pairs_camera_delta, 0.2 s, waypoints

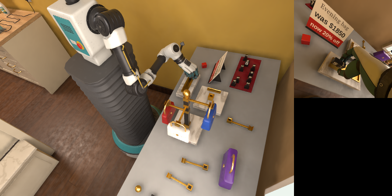R 281 -142 1129, 20 59 78, 85 29 -44, 27, tips 15 26 125, 24 68 126, 6 68 126, -10 40 66, -21 39 60. Base. Camera 930, -19 -58 -79

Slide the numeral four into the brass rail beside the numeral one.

position x=-5 y=-15 z=-20 grip=+1 thumb thumb_x=+0 thumb_y=+0 thumb_z=+0 index index_x=+0 index_y=+0 index_z=+0 middle middle_x=+0 middle_y=+0 middle_z=+0 ring ring_x=+0 ring_y=+0 ring_z=+0 little little_x=+1 little_y=+0 little_z=+0 | base forward=+0 left=+0 turn_left=+0.0
